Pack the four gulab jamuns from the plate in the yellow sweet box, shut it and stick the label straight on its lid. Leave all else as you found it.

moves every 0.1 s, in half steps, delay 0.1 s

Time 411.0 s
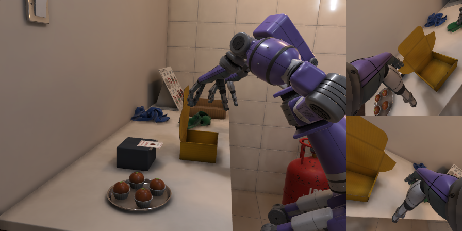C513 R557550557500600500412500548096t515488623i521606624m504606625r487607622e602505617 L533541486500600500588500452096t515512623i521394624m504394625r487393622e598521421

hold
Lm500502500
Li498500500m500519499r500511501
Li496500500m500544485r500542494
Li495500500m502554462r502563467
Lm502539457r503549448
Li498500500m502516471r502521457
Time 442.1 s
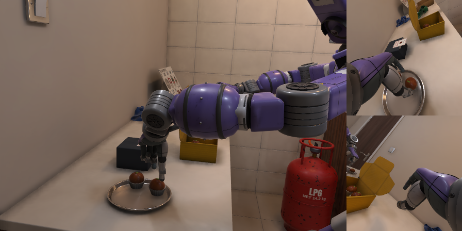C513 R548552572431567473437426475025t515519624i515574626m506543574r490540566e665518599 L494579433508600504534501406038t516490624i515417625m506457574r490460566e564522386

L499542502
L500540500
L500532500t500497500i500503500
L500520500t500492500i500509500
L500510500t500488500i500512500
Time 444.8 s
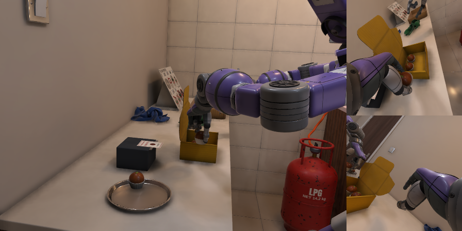C513 R548552572431567473437426475025t515519624i515574626m506543574r490540566e665518599 L529569490508600503534500406028t515484625i514425625m506457568r490459561e557522396

L529500604e468514586
L528508600
L527512591502500501500
L521512570
L514510549
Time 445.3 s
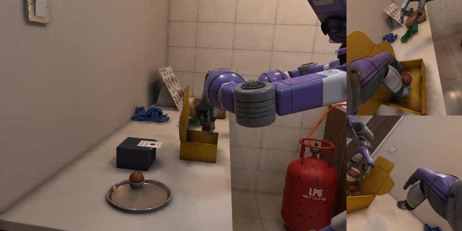C513 R548552572431567473437426476025t515519624i515574626m506543574r490540566e665518599 L537569517508600503534500406028t515484625i514425625m506457568r490459561e550527418

L506506525
hold
L500500500
hold
L500502500
L501518498
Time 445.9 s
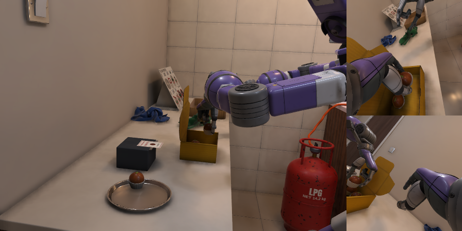C513 R548552572431567473437426475025t515519624i515574626m506543574r490540566e665518599 L539571523508600503534500406028t515484625i514425625m506457568r490459561e549528424

L501536498
L501552498
L501560498e506520500
L500556500
L500548500
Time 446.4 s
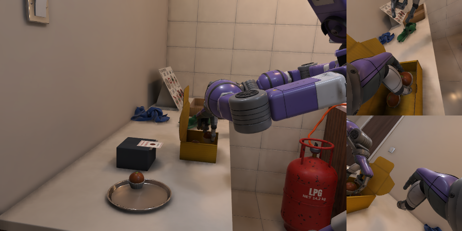C513 R548552572431567473437426475025t515519624i515574626m506543574r490540566e665518599 L539581523508600503534500406028t515484625i514425625m506457568r490459561e550532424

L500536500
L500524500t500496500i501504500
L500514500t500499500i500501500
L500508500t500501500i500499500
Lt500501500i500499500
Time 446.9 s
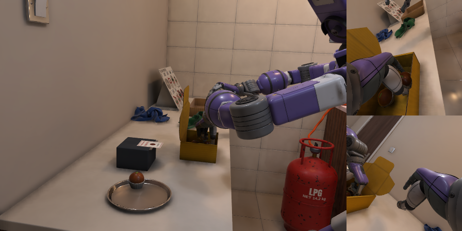C513 R548552572431567473437426476025t515519624i515574626m506543574r490540566e665518599 L539589523508600503534500406029t515484625i515424625m506457568r490459561e551536424

Lt500502500i500498500
Lt500503500i500498500
Li500497500
Lt500501500m500500502r500501502
L500496500m500500504r500501503
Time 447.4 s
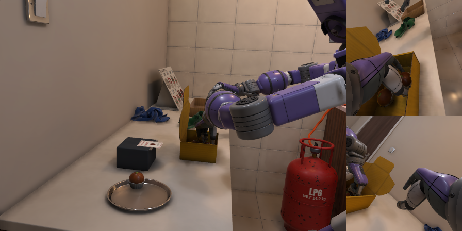C513 R548552572431567473437426475025t515519624i515574626m506543574r490540566e665518599 L539590523508600503534500406034t515487625i514421625m506457568r490459561e551536424

L500478500m500500504r500501504
L501458498498498499500t500502500i500497500m500500503
L500436494m500500502r500500502
L497424484500494500500
L490438453500482500500
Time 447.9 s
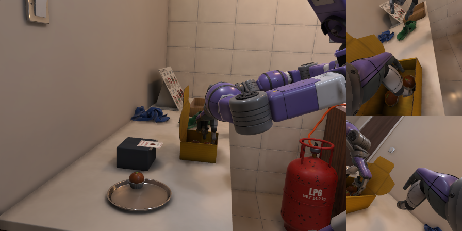C513 R548552572431567473438426476025t515519624i515574626m506543574r490540566e665518599 L539580522508600503535500406037t515489625i514418625m506457574r490460566e550533424

L482462419500470500500e510474425
L475480397500464500500e520476408
L470492398500464500500e527480410
L466498398500464500500
L459500400498464499500
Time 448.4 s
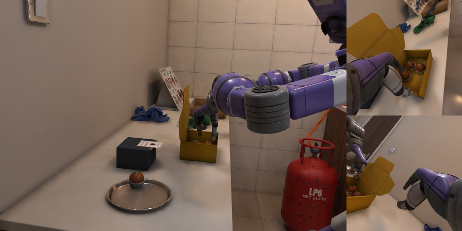C513 R548552572431567473438426475025t515519624i515574626m506543574r490540566e665518599 L533572500506600505559501420037t515489625i514417625m506457574r490460566e554526405

L453504400498464499500
L449504405500464500500
L443506410500464500500
L436506412498464499500
L431506416498464499500
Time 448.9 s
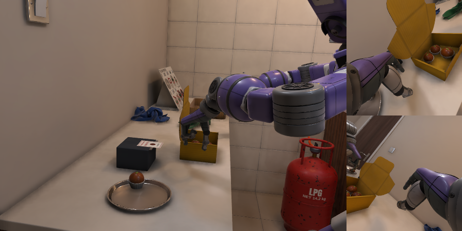C513 R548552572431567473438426476025t515519624i515574626m506543574r490540566e665518599 L520573475505600507582500443037t515489625i514417625m506457574r490460566e563522388

L425506421500464500500
L421508428499464502500e505488491
L417506433499466502500
L413506438499466502500
L410508441500464500500
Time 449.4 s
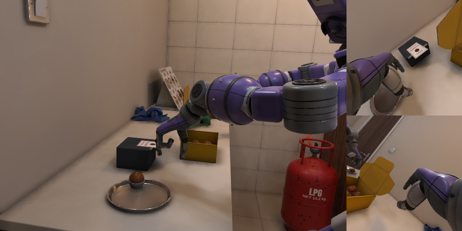C513 R548552572431567473437426476025t515519624i515574626m506543574r490540566e665518599 L500574456502600508596500472037t515489625i514417625m506457574r490460566e566520383

L414508447498466499500
L423506452497470501500
L438504459499476502500
L457504471499484502500
L480502485499492502500
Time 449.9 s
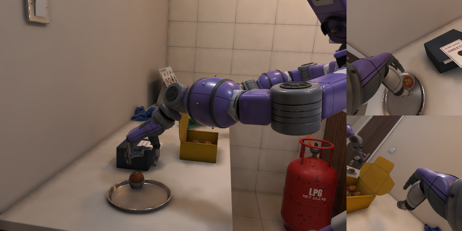C513 R548552572431567473437426475025t515519624i515574626m506543574r490540566e665518599 L480576443501600508600499498037t515489625i514417625m506457574r490460566e562522389

hold
hold
L500500500
hold
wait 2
L498516499
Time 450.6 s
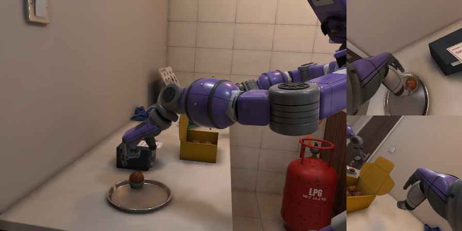C513 R548552572431567473437426476025t515519624i515574626m506543574r490540566e665518599 L478576442500600508600500500037t515489625i514417625m506457574r490460566e562523390

L498534499
L498546499
L498544499
L498540499
L500534500t500497500i500503500
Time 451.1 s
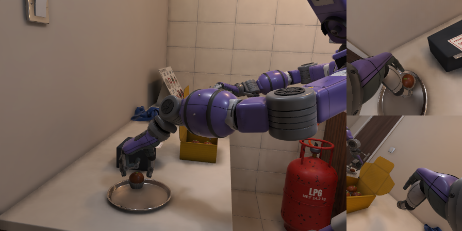C513 R548552572431567473437426475025t515519624i515574626m506543574r490540566e665518599 L478585441500600508600500500037t515489625i514417625m506457574r490460566e561525391

L500520500t500492500i500508500
L500510500t500488500i500512500
Lt500497500i500504500
Lt500498499i501503499m500500499r500500499
Lm500500497r500500497
